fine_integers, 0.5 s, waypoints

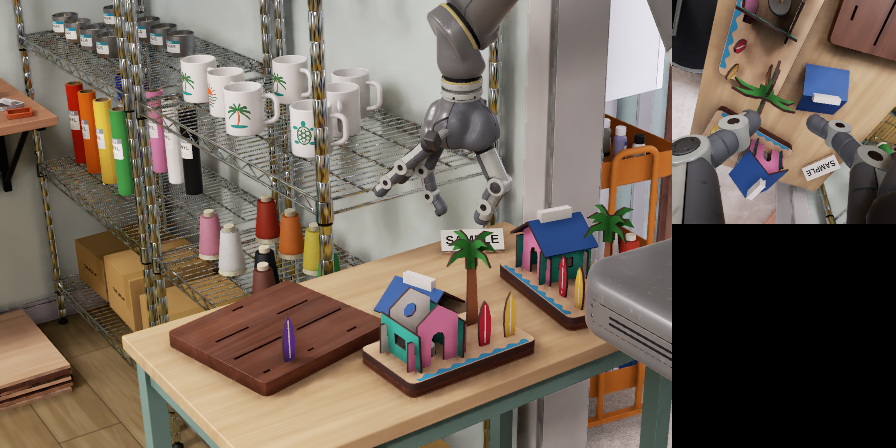R 504 107 211, 4 -2 -100, 90 44 3, 48, tips 0 -37 176, 30 125 157, 0 35 178, -30 125 157. Camera -804 1005 837, 82 -43 -38, -48 -88 -4
50393,10697,21123,16343,26297,42,4840,0,-3699,17610,3034,12476,15676,0,3471,17815,-3034,12483,15683

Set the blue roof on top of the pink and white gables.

54331,11074,21116,8278,29244,346,4848,0,-3738,17622,3034,12430,15723,0,3451,17823,-3034,12498,15720
